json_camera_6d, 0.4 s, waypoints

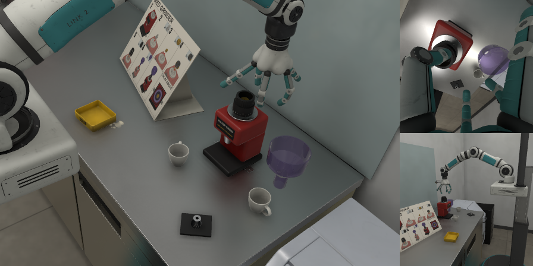R 181 -111 1194, -9 75 66, 26 65 -71, 86, tips 0 -56 147, 112 -37 130, 29 40 147, -28 39 147, -112 -37 130. Base. Camera 975, 9 -75 -66
{"arm": {"position": [0.181, -0.111, 1.194], "rotation": [0.962, -0.107, 0.252, 0.259, 0.653, -0.712], "gripper": 0.086, "thumb": [0.000, -0.056, 0.147], "index": [0.112, -0.037, 0.130], "middle": [0.029, 0.040, 0.147], "ring": [-0.028, 0.039, 0.147], "little": [-0.112, -0.037, 0.130]}, "base": [0.000, 0.000, 0.000]}

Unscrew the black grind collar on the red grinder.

{"arm": {"position": [0.135, -0.122, 1.230], "rotation": [0.995, 0.067, 0.069, 0.007, 0.658, -0.753], "gripper": 0.070, "thumb": [0.000, -0.047, 0.146], "index": [0.112, -0.037, 0.130], "middle": [0.024, 0.033, 0.146], "ring": [-0.024, 0.033, 0.146], "little": [-0.112, -0.037, 0.130]}, "base": [0.001, 0.000, -0.001]}
